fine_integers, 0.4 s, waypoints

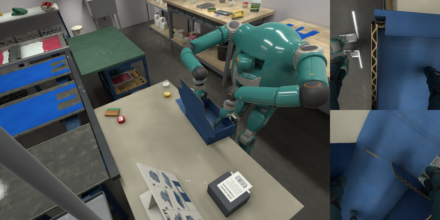R 460 -28 56, -1 0 -100, -89 -45 0, 126, tips 0 -74 146, 12 74 146, -12 74 146. L 412 135 10, 6 -4 -100, 99 -12 6, 126, tips 0 75 145, 12 -75 147, -12 -75 146. Base. Camera 979 591 817, -31 -65 -69, -86 50 -9
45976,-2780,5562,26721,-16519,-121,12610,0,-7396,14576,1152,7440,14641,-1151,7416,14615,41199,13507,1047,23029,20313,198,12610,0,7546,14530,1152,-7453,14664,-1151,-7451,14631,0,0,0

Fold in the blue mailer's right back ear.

45226,-3266,5962,26704,-16534,-144,12550,0,-7738,14464,1152,7382,14624,-1152,7441,14647,40765,13758,-758,23762,20803,-949,11753,0,5562,15106,1152,-7470,14662,-1151,-7420,14643,2,21,1
